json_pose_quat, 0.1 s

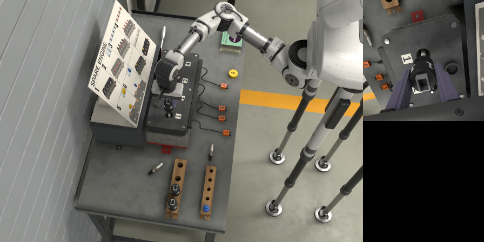R 720 165 247, 0 0 -100, 100 -1 0, 35. Base. Camera 531 1017 1681, 8 -48 -87, -99 -16 0
{"arm": {"position": [0.720, 0.165, 0.247], "rotation": [0.002, -0.710, -0.705, 0.000], "gripper": 0.035}, "base": [0.000, 0.000, 0.000]}

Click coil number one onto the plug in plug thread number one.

{"arm": {"position": [0.720, 0.165, 0.246], "rotation": [0.001, -0.710, -0.704, -0.001], "gripper": 0.000}}
